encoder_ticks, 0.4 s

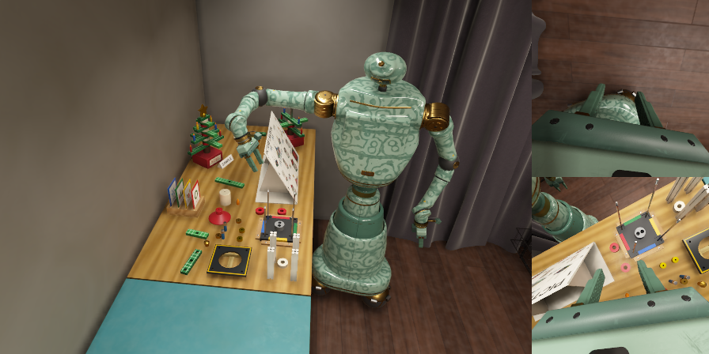R joints 80 94 -75 97 -93 102 -116, 367 -471 1046, 4 47 -88, 100 -8 0, 59. L joints -21 27 -38 65 6 -44 -27, 24 339 496, -5 19 -98, 100 2 -4, 54. Torso joints 354. Base. Camera 1722 -36 1954, -79 -23 -56, -28 96 0
2957,3112,1191,3147,988,3211,729,59,1814,2360,1610,2791,2115,1548,1736,54,354,0,0,2048

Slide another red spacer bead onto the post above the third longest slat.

2852,3124,1051,3151,1211,2840,845,59,1814,2360,1610,2790,2115,1548,1736,54,354,0,0,2048
